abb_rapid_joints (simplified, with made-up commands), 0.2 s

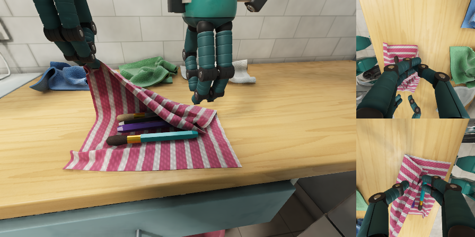R joints 83 47 -65 108 87 -94 -108, 415 -94 958, 1 0 -100, -100 -9 -1, 25, tips 0 -22 145, 12 20 146, -12 21 147. L joints 110 46 -95 94 -72 75 59, 468 76 1001, 2 -1 -100, 99 -11 2, 0, tips 0 2 145, 12 3 144, -12 -6 147. Torso joints 485. Base. Head -11 35. Camera 195 -17 1059, 80 -16 -57, -19 -98 0
T_ROB_R: MoveAbsJ [82.6,46.9,-64.8,107.7,86.7,-94.2,-108.2], v10, fine, tool0;
T_ROB_R: g_MoveTo 25.4;
T_ROB_R: Set_thumb [0.0,-22.0,145.1];
T_ROB_R: Set_index [11.5,20.5,146.2];
T_ROB_R: Set_middle [-11.5,20.6,146.8];
T_ROB_L: MoveAbsJ [110.1,46.4,-94.6,93.9,-72.1,74.6,59.2], v10, fine, tool0;
T_ROB_L: g_MoveTo 0.0;
T_ROB_L: Set_thumb [0.0,1.7,144.7];
T_ROB_L: Set_index [11.5,3.0,143.8];
T_ROB_L: Set_middle [-11.5,-6.0,147.4];
Set_torso [485.3];
Set_base [0.0,0.0,0.0];
Set_head [-11.0,34.9];

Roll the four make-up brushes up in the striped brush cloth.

T_ROB_R: Set_thumb [0.0,-22.7,145.1];
T_ROB_R: Set_index [11.5,20.6,146.1];
T_ROB_R: Set_middle [-11.5,21.0,146.1];
T_ROB_L: MoveAbsJ [110.2,46.4,-94.5,93.6,-72.0,74.7,59.0], v20, fine, tool0;
T_ROB_L: Set_thumb [0.0,-22.2,128.8];
T_ROB_L: Set_index [11.5,16.0,135.8];
T_ROB_L: Set_middle [-11.5,16.9,134.7];
Set_base [-0.1,-0.2,0.0];
